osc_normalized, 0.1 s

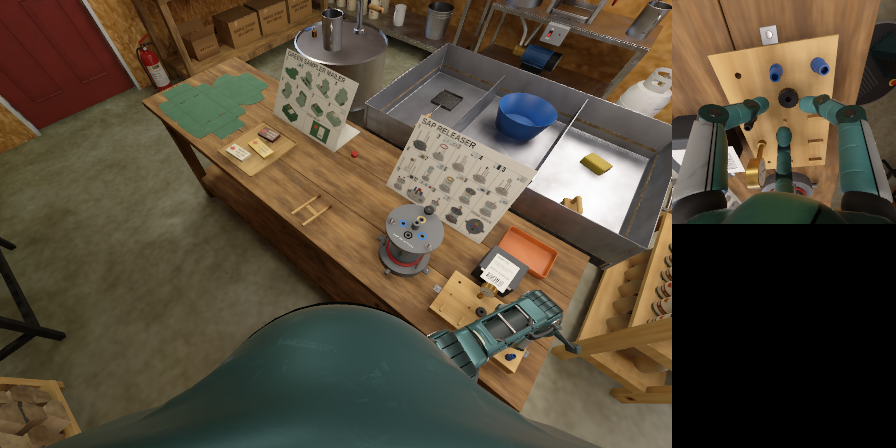R 286 -479 89, 0 0 -100, -20 98 0, 41, tips 0 -29 152, 25 15 152, -25 14 152. Base. Head 1 57. Camera 100 2 900, 54 1 -84, 3 -100 0

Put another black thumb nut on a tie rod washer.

[-0.026, 0.004, -0.038, 0.001, 0.013, -0.015, 0.44, 0.000, 0.000, 0.000, 0.000, 0.000, 0.000, 0.000, 0.000, 0.000, 0.000, 0.000, 0.000, 0.000, 0.000]
